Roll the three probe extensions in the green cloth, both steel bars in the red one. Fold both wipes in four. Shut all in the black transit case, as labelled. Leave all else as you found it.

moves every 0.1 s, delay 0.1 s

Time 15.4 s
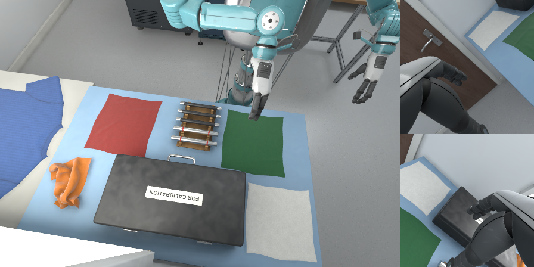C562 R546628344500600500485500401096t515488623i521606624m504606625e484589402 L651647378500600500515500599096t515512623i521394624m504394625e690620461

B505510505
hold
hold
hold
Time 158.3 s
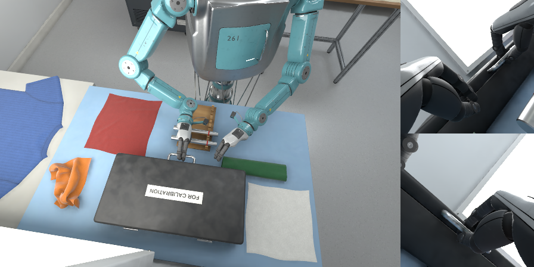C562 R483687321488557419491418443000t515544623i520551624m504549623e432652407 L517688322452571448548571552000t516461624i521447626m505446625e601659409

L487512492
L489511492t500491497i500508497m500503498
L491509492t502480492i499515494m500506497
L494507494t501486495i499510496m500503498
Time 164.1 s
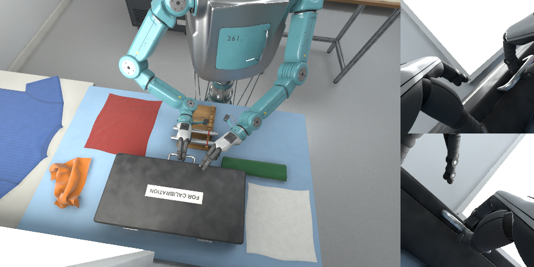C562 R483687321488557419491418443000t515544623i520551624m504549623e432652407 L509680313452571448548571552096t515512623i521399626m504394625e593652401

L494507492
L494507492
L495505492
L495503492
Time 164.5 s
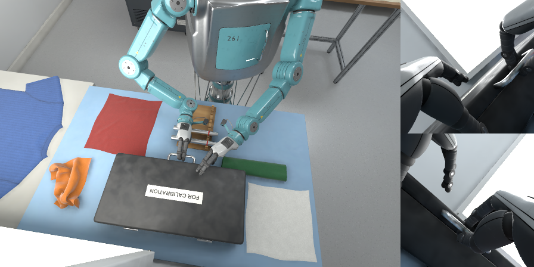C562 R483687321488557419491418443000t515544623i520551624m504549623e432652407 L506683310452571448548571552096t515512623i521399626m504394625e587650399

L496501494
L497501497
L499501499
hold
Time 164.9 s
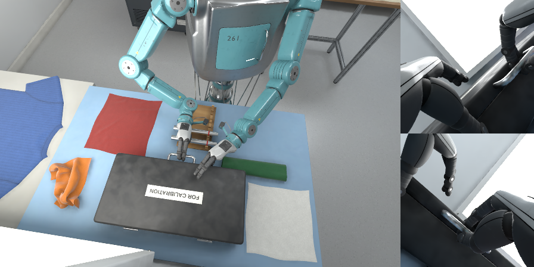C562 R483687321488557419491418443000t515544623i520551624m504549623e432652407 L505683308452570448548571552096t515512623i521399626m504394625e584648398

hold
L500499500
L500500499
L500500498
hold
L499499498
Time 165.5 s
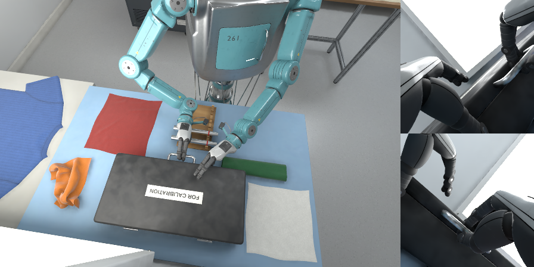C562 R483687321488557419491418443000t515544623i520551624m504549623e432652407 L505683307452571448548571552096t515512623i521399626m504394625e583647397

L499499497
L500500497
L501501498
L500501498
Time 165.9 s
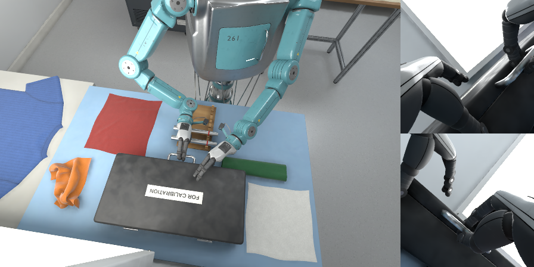C562 R483687321488557419491418443000t515544623i520551624m504549623e432652407 L504683306452570448548571552096t515512623i521399626m504394625e582646396

L499501498
L499501498
L500501498
L501501498t500498501
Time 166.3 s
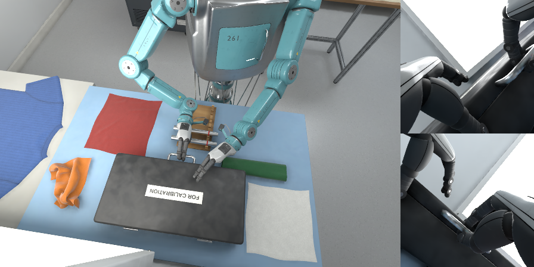C562 R483687321488557419491418443000t515544623i520551624m504549623e432652407 L504684305452571448548571552096t516514622i521399626m504394625e580645396

L501501498
Lt499497501
Lt498496501
hold
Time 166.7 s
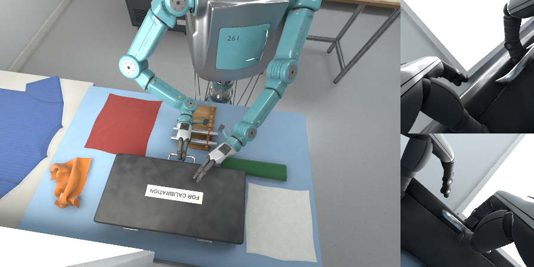C562 R483687321488557419491418443000t515544623i520551624m504549623e432652407 L504684305452571448548571552096t517514622i521399626m504394625e580644396

Lt499496501
Lt499495501
L500500499
L499501499
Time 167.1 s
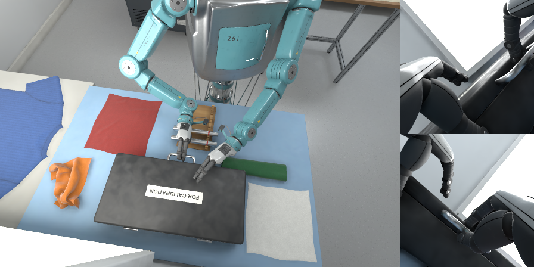C562 R483687321488557419491418443000t515544623i520551624m504549623e432652407 L504684305452571448548570552096t518514622i521399626m504394625e580644396

L498501498t497495501
L498502497t495495501
Rm500494496 L498502496
Ri499481490 Lt494494502
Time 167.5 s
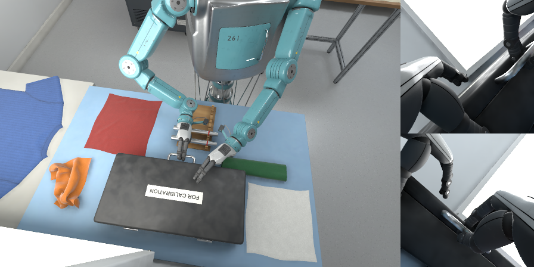C562 R483687321488557419491418443000t515544623i520552624m504549623e432652407 L504685305452571449548570553096t518514622i521399626m504394625e578643395

Rt507526487 Lt493494502
Rt506526487i499482491 Lt493492502
L501501498t492490502
Lt492489503
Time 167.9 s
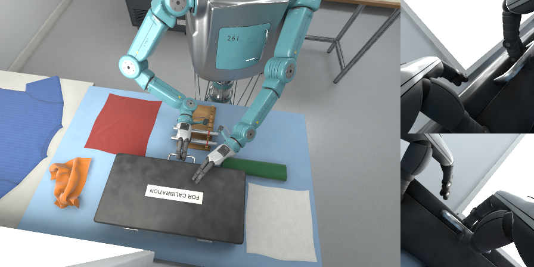C562 R483687321488557419491418443000t515544623i521551624m504549622e432652407 L503685304452572449548570553096t518517622i521398626m504394625e577642395

Lt492488503
Lt491487503
Lt491486503
R500498501t506525487i499481490 Lt491485503
R500497501
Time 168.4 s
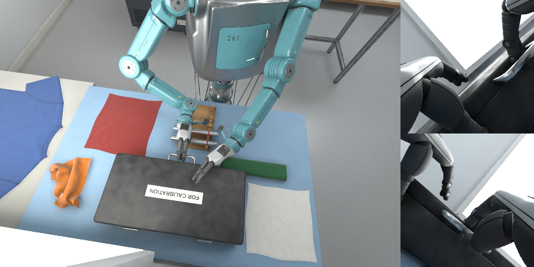C562 R483687320488557419491418443000t515544623i520552624m504549623e432652407 L503685304452572449548570554096t516515622i521398626m504394625e576642395

R500496502 Lt492485503
R500495502
R500494503
R500492503 Lt492486503
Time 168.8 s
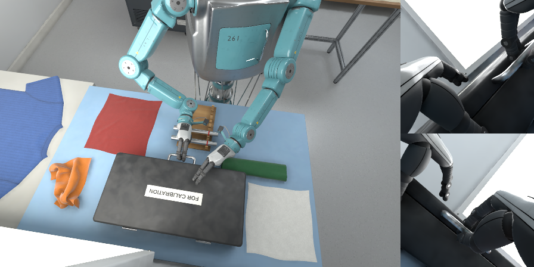C562 R483686320488558419491418443000t515544623i521552624m504549622e432652407 L504685304452572449548570553096t515513623i521398625m504394625e576642395

R500493503
R500498503t504526486
R500497504 Lt494487502
R499497504
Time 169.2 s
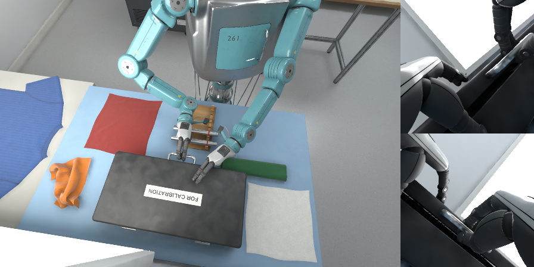C562 R483683320488557419491418443000t515546622i521553625m504549623e431651407 L504685304452571449548570553096t514511623i521398625m504394625e576642395

Lt495488502
R499499504 Li500496499
Lt495489502i500496499
Li500496499
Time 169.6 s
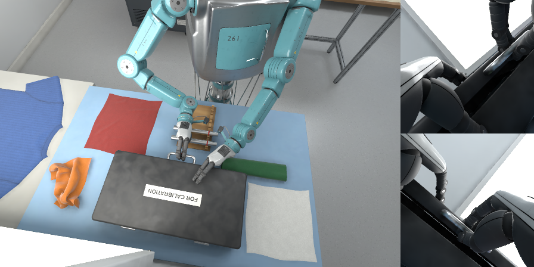C562 R483682320488557419491418443000t515546622i521553625m504550623e431651407 L504686304452571449548570553096t514510623i521396625m504394625e576642395

Lt496490502i500499500
Lt496491501
L501498500t496492501
R500501504 L503496502t496493501
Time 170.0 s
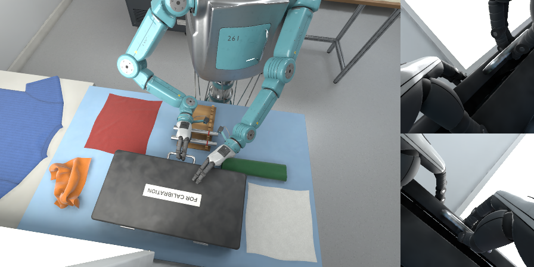C562 R483682320488557419491418443000t515546622i521553625m504549623e431651407 L504686304452571449548570553096t514510623i521395625m504394625e576642395

L505494505t496495500
R500501502 L509491510t496497500
L513489515500500499500t497499499
R500500501i499479489m501495497 L517489518502498498500t501504500
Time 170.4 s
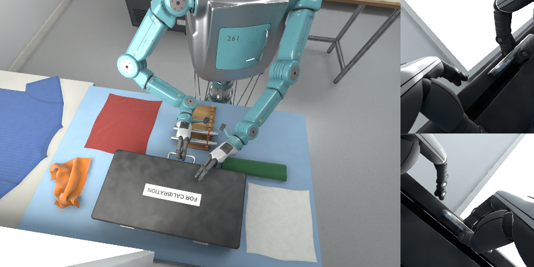C562 R483683320488557419491418443000t515546622i521553624m504549622e431651407 L507682308453571448548570552096t511506623i521395625m504394625e587648397

L519489518504497497500t504506500
R500500501 L520490518505496496500t504505500
L521490518505496496500
L522490517506496496500
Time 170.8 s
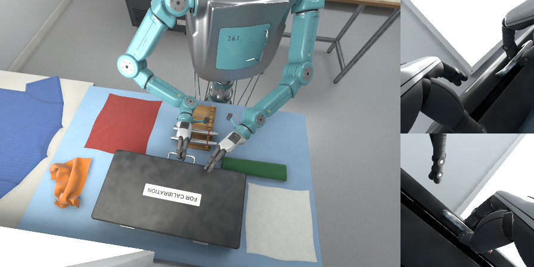C562 R483683320488557419491418443000t515546622i520553624m504549622e431651407 L517678315460577451549564560096t514512623i521395625m504394625e603651400

L523490516506495495500
L525492514506494495500
L526494511507494496500
L527496508508493496500e516500505
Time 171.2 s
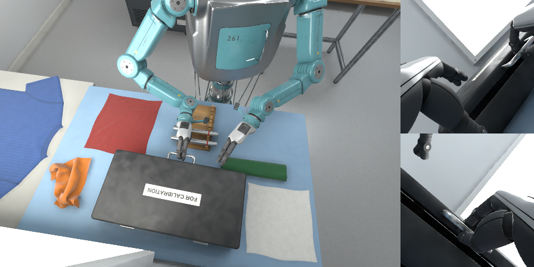C562 R483683320488557419491418443000t515546622i520553624m504549622e431651407 L528675321469584455547554569096t515512623i521395625m504394625e613650402

L528498506508492496500e513501506
L528499506509492496500e513498504
L528498505509492496500
L529499505508492496500
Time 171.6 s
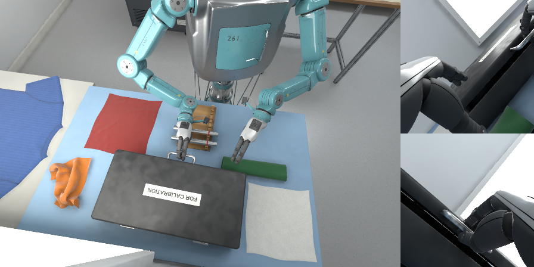C562 R483683320488558419491418443000t515546622i520553624m504549622e431651407 L540674324479591463541542581096t515512623i521395625m504394625e619650404

L529499505508492496500
L528499505508493496500
L528499505508493496500
L526499504508493496500
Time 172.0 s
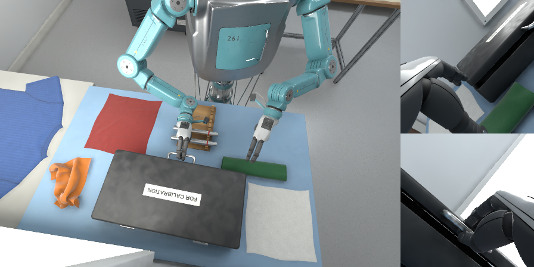C562 R483683320488558419491418443000t515546622i520553624m504549622e431651407 L553674327488595473534530589096t515512623i521395625m504394625e625648405

L522499504507493496500
L517499503505495497500
L511500502503497498500
L505500501
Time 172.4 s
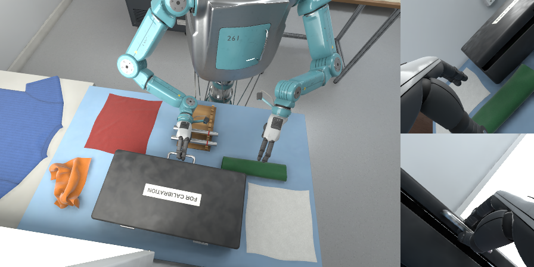C562 R483683320488558419491418443000t515546622i520553624m504549622e431651407 L561674328494598479528521594096t515512623i521395625m504394625e628646405

hold
hold
hold
hold
Rt504526486
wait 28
R500496500
R500492500500501500500
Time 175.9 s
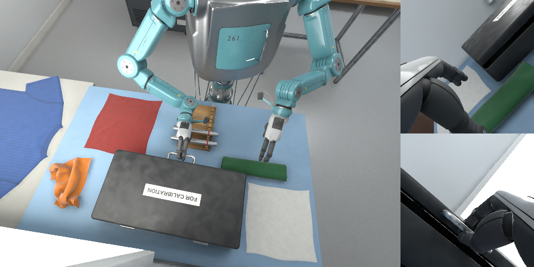C562 R483682320488558419491418443000t514546622i520552624m504549622e431651407 L561674328494598480528521594096t515512623i521395625m504394625e628646405

R500487499
R500483498500502500500
R500479497
R500478496500501501500t505526486
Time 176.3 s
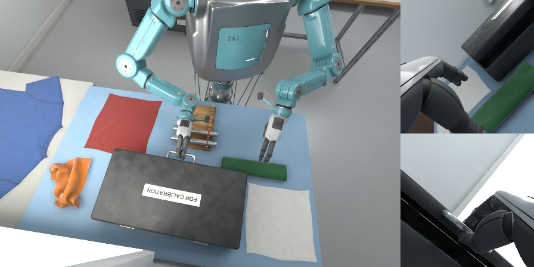C562 R483676319486558419490418443000t514546622i520552624m504549622e430650406 L561674328494598480528521594096t515512623i521395625m504394625e628646405

R499477495500501501500
R499476494499501500500
R499476493e496492491
R499477493
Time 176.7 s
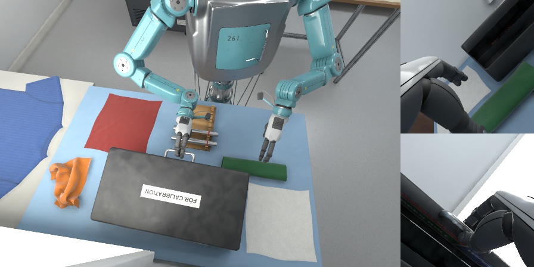C562 R483666316485557419489418444000t514546622i520552624m504549622e428647403 L561674328494598480528521594096t515512623i521395625m504394625e628646405

R499477492
R499477492
R498478491
R498478490
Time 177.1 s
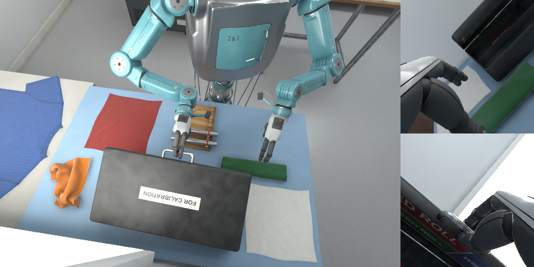C562 R482657312485557419489418444000t514546622i520553624m504549622e427645400 L561674328494598480528521594096t515512623i521395625m504394625e628646405

R498478489
R498479489
R498479488
R498480487e499491489
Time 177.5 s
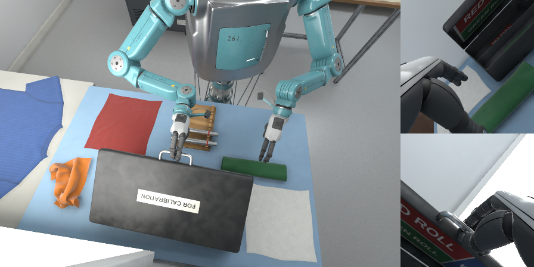C562 R481649306485557419489418444000t514546622i520553624m504549622e427642397 L561674328494598480528521594096t515512623i521395625m504394625e628646405

R498480487
R498480486
R497481485500500500500
R497482485
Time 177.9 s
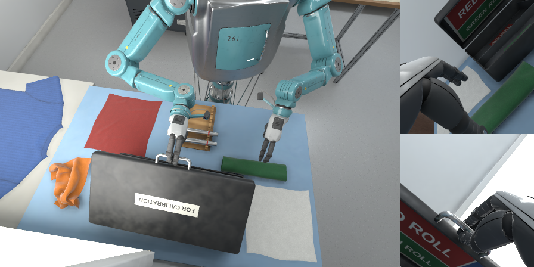C562 R480641300485558420489418443000t514546622i520552624m504549622e427639392 L561674328494598480528521594096t515512623i521395625m504394625e628646405

R498483486
R498485488
R498489491
R499492494
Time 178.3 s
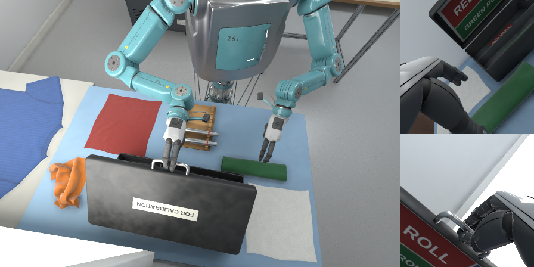C562 R478636294485558420489418443000t514546622i520552624m504549622e428637389 L561674328494598480528521594096t515512623i521395625m504394625e628646405

R500494497
R500496500
hold
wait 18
R500496499
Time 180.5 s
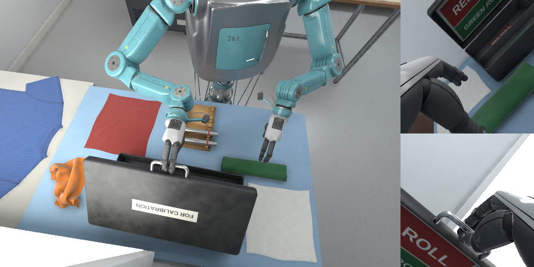C562 R478635293485558420489418443000t514546622i520552624m504549622e428637388 L561674328494598480528521594096t515512623i521395625m504394625e628646405

R499493496
R499491492
R498489489
R497486486
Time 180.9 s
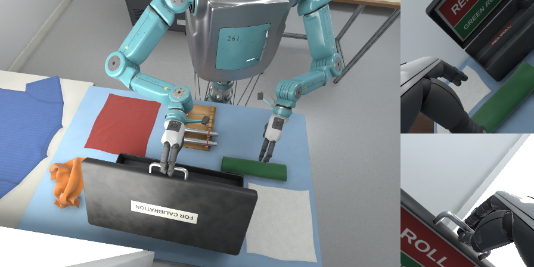C562 R478632289485558420489418443000t514546622i520552624m504549622e429636386 L561674328494598480528521594096t515512623i521395625m504394625e628646405

R497485483
R497485482e504492489
R497486482e505492489
R497487481e506494490
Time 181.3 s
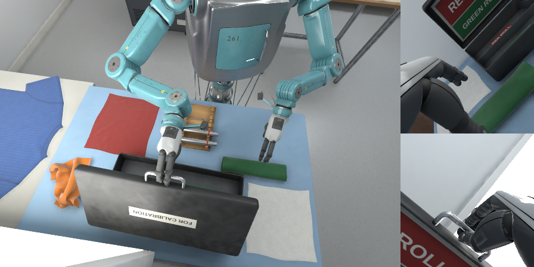C562 R476628281485558420489418443000t514546622i520552624m504549622e431634382 L561674328494598480528521594096t515512623i521395625m504394625e628646405

R497487481e507495490
R496488480e507495490
R496489480e507494489
R496490480e508494489
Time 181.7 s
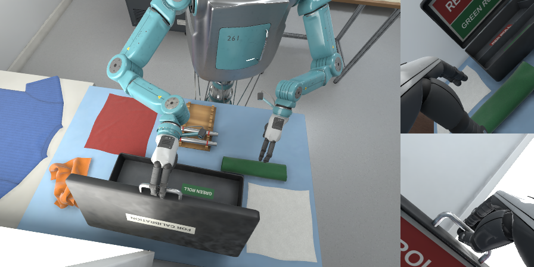C562 R474624272485558420489418443000t514546622i520552624m504549622e434632378 L561674328494598480528521594096t515512623i521395625m504394625e628646405

R497490480e509495489
R497491479e510495489
R496492479e510494489
R496493479e511494490
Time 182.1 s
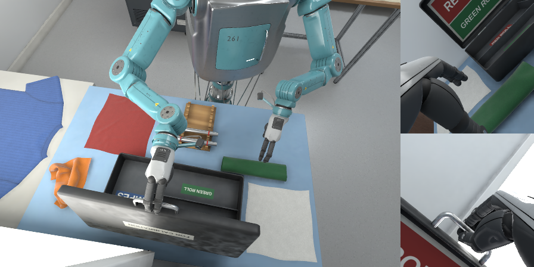C562 R473622263485558420489418443000t514546622i520552624m504549622e439629373 L561674328494598480528521594096t515512623i521395625m504394625e628646405

R496494479e512494489
R496495479e512494489 L500500501
R496495479e512493489
R496496479e514493489
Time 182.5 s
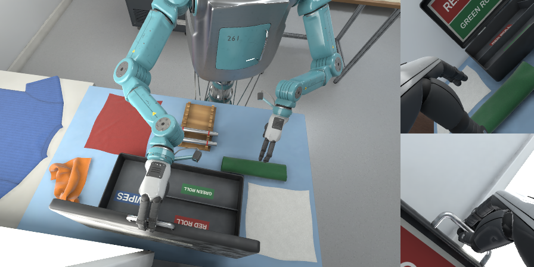C562 R471621254485558420489418443000t514546622i520552624m504549622e444627368 L561674328494598480528521594096t515512623i521395625m504394625e628646405

R497497479e515493489
R497498481e514493490
R497498484e513493491
R498498489e510494493
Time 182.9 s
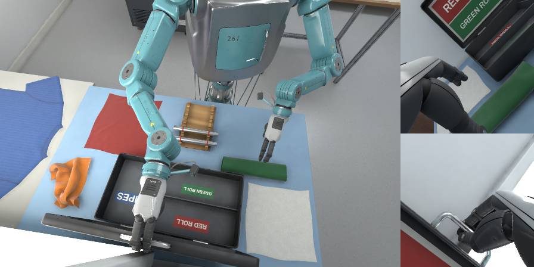C562 R469621245485558420489418443000t514546622i520552624m504549622e450624364 L561674328494598480528521594096t515512623i521395625m504394625e628646405

R499498493e507496495
R500498496m500496498e504497497
Re502497498
hold
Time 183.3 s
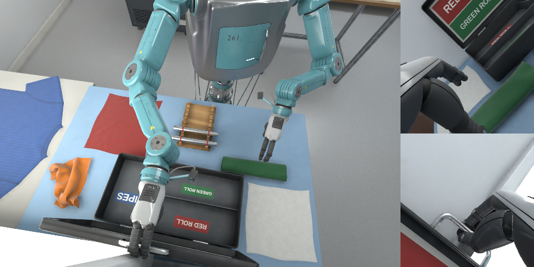C562 R469621243485557419489418444000t514545622i520551624m504547621e452624363 L561674328494598480528521594096t515512623i521395625m504394625e628646405

Rm501498499
hold
hold
hold
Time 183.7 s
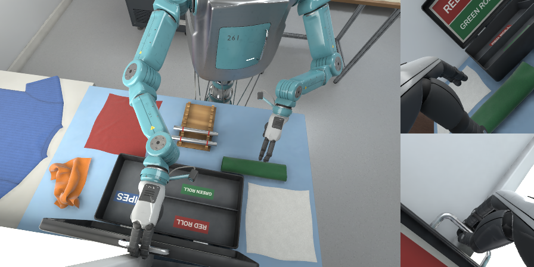C562 R469621243485557419489418444000t514545622i520551624m504547622e452624363 L561674328494598480528521594096t515512623i521395625m504394625e628646405

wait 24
R501499499
R501501500t504521490i499485492m500499499
Rt501507498i500495498m500499500
R502500500t500499500i499501500m500500499
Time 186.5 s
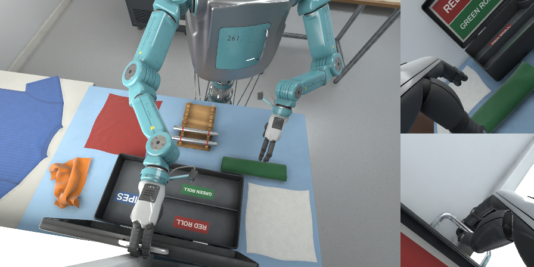C562 R469621244485557419489418444000t515545623i523551624m504547622e452624363 L561674328494598480528521594096t515512623i521395625m504394625e628646405

Rt499499500i497502500m500501500
Rt500499500i499502500m500503500
R501501500t500498500i499502500
Rt500494500i500505500m500510501
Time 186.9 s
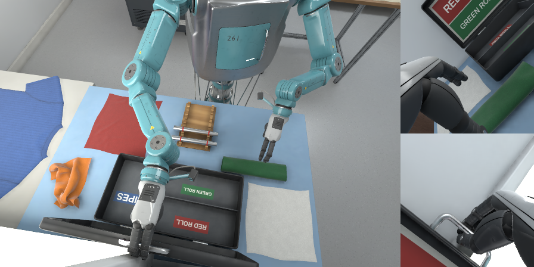C562 R469620244485557419489418444000t515542623i520554624m504547621e452624363 L561674328494598480528521594096t515512623i521395625m504394625e628646405

Rt500487500i500512500m500516502
Rt499486501i500512501m500524504
Rt500489501i500509501m500526506
Rt500491501m500526506
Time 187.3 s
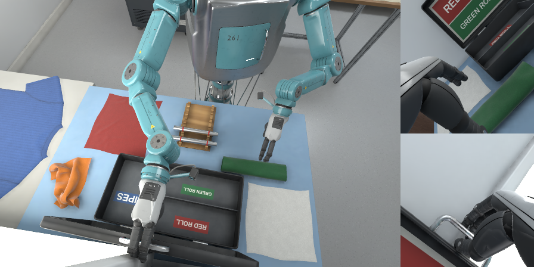C562 R469620245485557419489418444014t515532623i520567625m505556620e451624363 L561674329494598479528521594096t515512623i521395625m504394625e628646405

Rt500491501m500526505
Rt500490502i501501500m500526505
Rt501488502m500527505
Rt501487502m499527506
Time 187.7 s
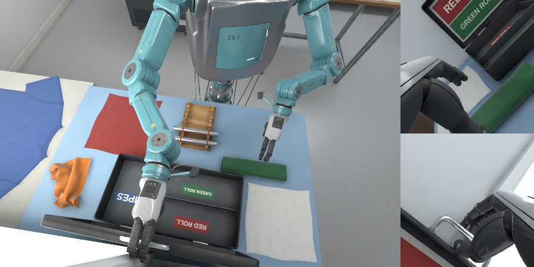C562 R470619245485556419489417445019t515530623i521568625m505561620e451624364 L561674329494598479528521594096t515512623i521395625m504394625e628646405

Rt501487502m499527506
Rt501486502m499528506
Rt501486502m499529506
Rt501485502m499530506
Rm499532506
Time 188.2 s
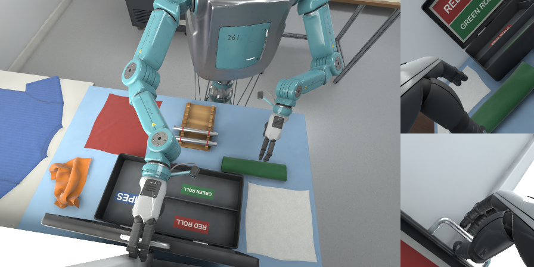C562 R470619246485556418489417446023t514528623i521568625m504564623e451624364 L561674329494598479528521594096t515512623i521395625m504394625e628646405

Rt502485502
Rt502485502m499532504
Rt502484502
hold
Rt503484502m500532504
Rt503484502m500533504
